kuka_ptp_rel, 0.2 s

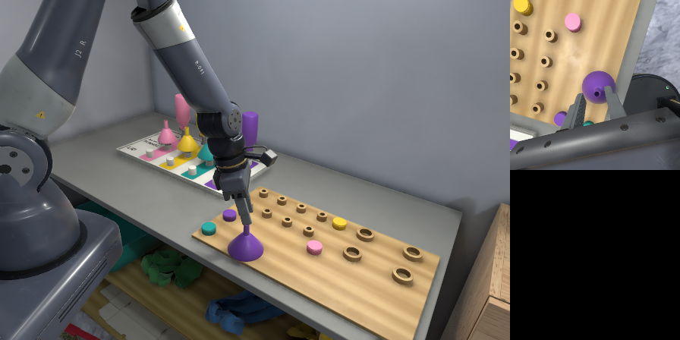R joints 48 39 111 -28 19 -119, 300 -319 870, 3 -27 -96, -99 -12 0, 34. Torso joints 535. Base. Camera -334 -432 1326, 87 14 -47, 18 -98 4

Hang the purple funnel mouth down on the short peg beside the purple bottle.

PTP_REL {A1 0.12, A2 1.74, A3 -0.09, A4 -2.31, A5 -1.47, A6 2.33}
